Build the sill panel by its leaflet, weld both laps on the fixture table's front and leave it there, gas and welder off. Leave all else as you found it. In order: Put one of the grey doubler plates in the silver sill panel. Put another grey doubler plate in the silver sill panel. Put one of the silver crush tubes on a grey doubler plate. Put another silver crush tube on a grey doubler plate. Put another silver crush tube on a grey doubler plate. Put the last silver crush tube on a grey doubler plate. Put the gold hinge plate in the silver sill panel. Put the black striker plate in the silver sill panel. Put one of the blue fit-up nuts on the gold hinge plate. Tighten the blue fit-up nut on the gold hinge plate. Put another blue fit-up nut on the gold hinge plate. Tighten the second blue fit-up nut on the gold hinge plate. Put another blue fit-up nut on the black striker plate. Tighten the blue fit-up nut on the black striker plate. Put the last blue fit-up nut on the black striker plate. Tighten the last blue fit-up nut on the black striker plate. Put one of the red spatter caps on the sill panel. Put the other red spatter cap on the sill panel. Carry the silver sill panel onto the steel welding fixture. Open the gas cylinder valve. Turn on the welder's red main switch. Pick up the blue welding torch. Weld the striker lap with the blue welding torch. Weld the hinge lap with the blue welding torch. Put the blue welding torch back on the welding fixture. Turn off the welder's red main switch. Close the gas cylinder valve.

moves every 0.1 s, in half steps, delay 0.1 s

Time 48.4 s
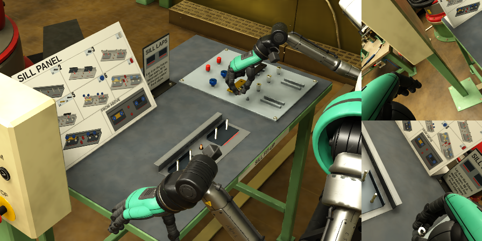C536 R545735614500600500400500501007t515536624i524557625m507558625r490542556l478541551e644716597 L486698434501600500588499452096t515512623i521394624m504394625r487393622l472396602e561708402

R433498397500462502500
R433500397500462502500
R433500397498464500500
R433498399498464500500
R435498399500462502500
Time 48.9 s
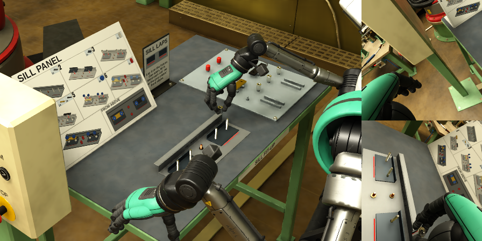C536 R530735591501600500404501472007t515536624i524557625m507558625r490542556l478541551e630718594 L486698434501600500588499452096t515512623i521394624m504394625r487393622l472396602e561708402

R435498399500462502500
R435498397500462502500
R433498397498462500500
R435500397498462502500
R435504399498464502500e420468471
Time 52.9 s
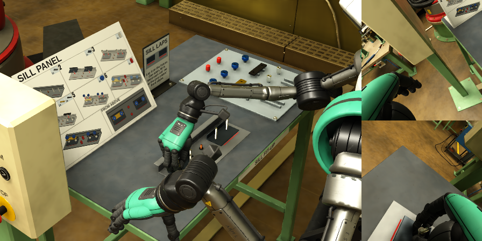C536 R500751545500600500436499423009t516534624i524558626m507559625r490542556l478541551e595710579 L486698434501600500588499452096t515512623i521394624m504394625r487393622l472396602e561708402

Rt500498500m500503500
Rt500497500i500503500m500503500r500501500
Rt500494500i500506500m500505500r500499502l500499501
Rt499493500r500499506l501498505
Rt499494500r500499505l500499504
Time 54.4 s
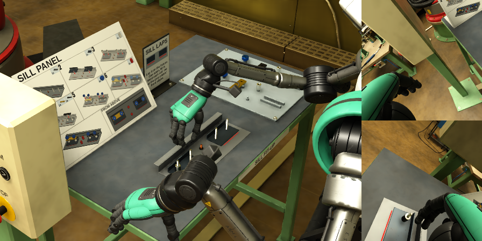C536 R508735557499600500421499439027t515526624i524568625m507567625r490540566l479539559e602711588 L486698434501600500588499452096t515512623i521394624m504394625r487393622l472396602e561708402

R565502597500526498500
R565502597500526500500
R565500597500528500500
R567500597500528498500
R565500597500526498500
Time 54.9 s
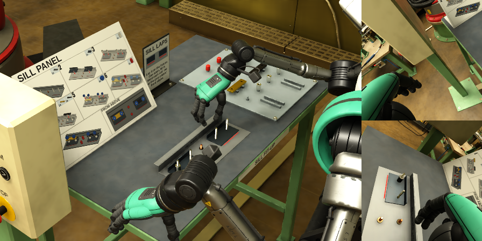C536 R525735582499600500409499459027t515526624i524568625m507568625r490540566l479539560e623712599 L486698434501600500588499452096t515512623i521394624m504394625r487393622l472396602e561708402

R565500597500526498500
R565500597500526498500
R565500597500526498500
R565502597500526500500
R565502597500526500500
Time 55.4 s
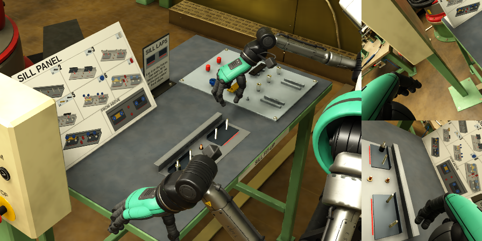C536 R541735606500600500402500481027t515526624i524568625m507568625r490540566l479539560e643708605 L486698434501600500588499452096t515512623i521394624m504394625r487393622l472396602e561708402

R567500595502526498500
R567500597502528498500
R565500597500528500500
R565504595500526500500e546484496
R563508593500526498500e536490494
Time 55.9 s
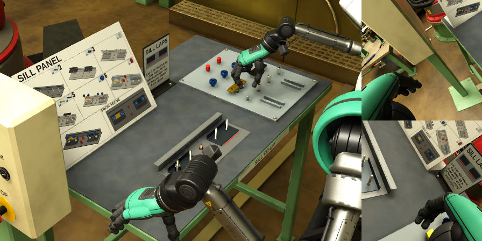C536 R558735631499600500400499505027t515526624i524568625m507568625r490540566l479539560e660701607 L486698434501600500588499452096t515512623i521394624m504394625r487393622l472396602e562708402

R557516584500524498500
R545522568502522498500
R528524542502514498500
R514514518
R504502504500502500500
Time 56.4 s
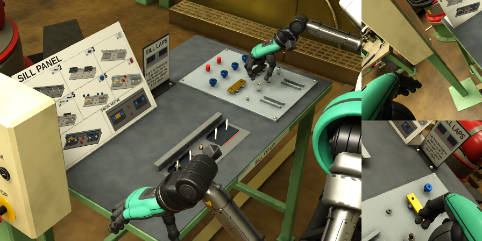C536 R569739647500600500402500521027t515526624i524568625m507568625r490540566l479539560e666700605 L486698434501600500588499452096t515512623i521394624m504394625r487393622l472396602e561708402

hold
hold
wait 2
R498514500
R498526502
R500534502
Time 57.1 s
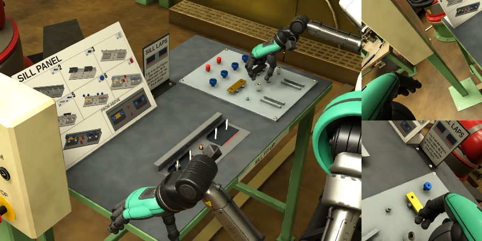C536 R569740647500600500402500522027t515526624i524568625m507568625r490540566l479539560e667700605 L486698434501600500588499452096t515512623i521394624m504394625r487393622l472396602e561708402

R500530500t500502500i500498500m499497500
R500528500t500501500i500499500m499499500
R500524500t501505499i500497499m500497499r500501499l500500499
R502516500t500503500i500497500m500498500r500501500l501500500
Rt500502500i500499500
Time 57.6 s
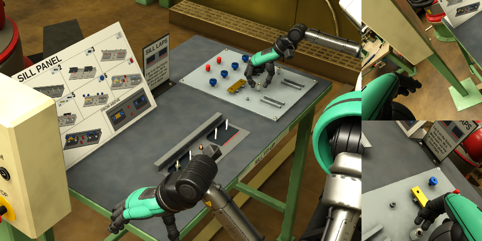C536 R569748648500600500402500522022t515529624i524566625m506565625r490540565l479539559e666703603 L486698434501600500588499452096t515512623i521394624m504394625r487393622l472396602e561708402

R500500500t500498501r500500501
Rt500500501i499500500
Rt500505499i499497500m500497499r500500498l500500498
Rt500504500i500496500m500495500r500499500l499500500
Rt500504500i501496500r500500501
Ri501496500m500496500r500500501l500500501
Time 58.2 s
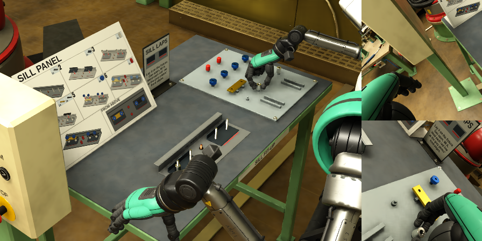C536 R569748648500600500402500522014t515532624i523562625m506560625r490540565l479539559e666703603 L486698434501600500588499452096t515512623i521394624m504394625r487393622l472396602e561708402

Rt500504500i500496500m500495500
Rt500504500i500496500
Rt500499500i500496500m500501500
Rt500503499i500499500m500498499
Rt500508497i499498499m500496498r500500498l500500499
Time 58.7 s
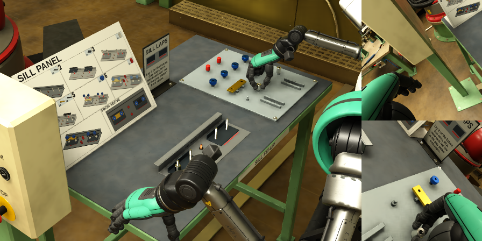C536 R569748648500600500402500522010t515533625i524557626m506558626r490540566l479539560e666703603 L486698434501600500588499452096t515512623i521394624m504394625r487393622l472396602e561708402

Rt501510497m500495498r500500497l501500497
Rr500500497
Ri499497499r500500497l501500497
Rt500507498r500500497
Rr500500497l500500498
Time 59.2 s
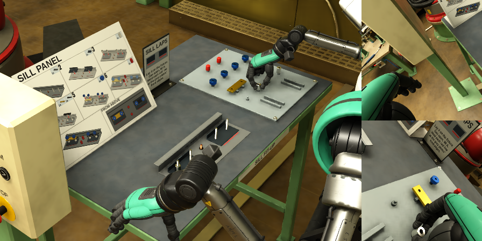C536 R569748648500600500402500522008t516535624i524558625m506557625r490540562l479539556e666703603 L486698434501600500588499452096t515512623i521394624m504394625r487393622l472396602e561708402

Rr500500497l500500498
R500490500
R500472500500498500500r500501498l500501498
R494450492500490500500
R486432478500476500500
